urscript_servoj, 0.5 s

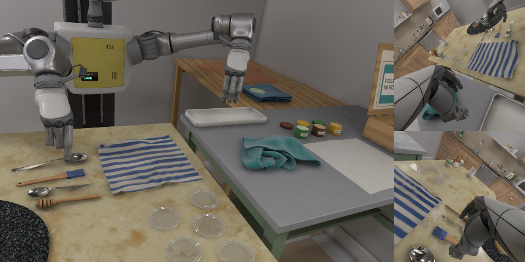R joints 73 59 -57 107 59 -81 63, 721 -221 847, 0 0 -100, 100 0 0, 46, tips 11 7 134, 16 92 133, 7 47 81, -11 43 71. L joints 92 76 -69 102 101 -68 13, 671 289 941, -7 5 -100, -81 57 8, 48, tips 13 -19 134, 25 -82 135, 7 -83 135, -11 -83 132. Torso joints 464. Base. Camera 1417 -285 1245, -76 48 -44, 48 87 13
servoj([1.2744, 1.0374, -0.9972, 1.8749, 1.0364, -1.4142, 1.0960]) # right
rq_move(141) # right
set_thumb([0.011, 0.007, 0.134]) # right
set_index([0.016, 0.092, 0.133]) # right
set_middle([0.007, 0.047, 0.081]) # right
set_ring([-0.011, 0.043, 0.071]) # right
servoj([1.6016, 1.3332, -1.2022, 1.7760, 1.7668, -1.1871, 0.2233]) # left
rq_move(137) # left
set_thumb([0.013, -0.019, 0.134]) # left
set_index([0.025, -0.082, 0.135]) # left
set_middle([0.007, -0.083, 0.135]) # left
set_ring([-0.011, -0.083, 0.132]) # left
set_torso([0.464])
set_base([0.000, 0.000, 0.0000])

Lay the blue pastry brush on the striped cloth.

servoj([1.2370, 1.0443, -1.0027, 1.8802, 1.0088, -1.3857, 1.0951]) # right
rq_move(189) # right
set_thumb([0.014, 0.019, 0.122]) # right
set_index([0.016, 0.078, 0.123]) # right
set_middle([0.006, 0.047, 0.081]) # right
set_ring([-0.011, 0.043, 0.072]) # right
set_thumb([0.014, -0.019, 0.134]) # left
set_index([0.025, -0.083, 0.135]) # left
set_middle([0.007, -0.083, 0.136]) # left
set_ring([-0.011, -0.084, 0.131]) # left
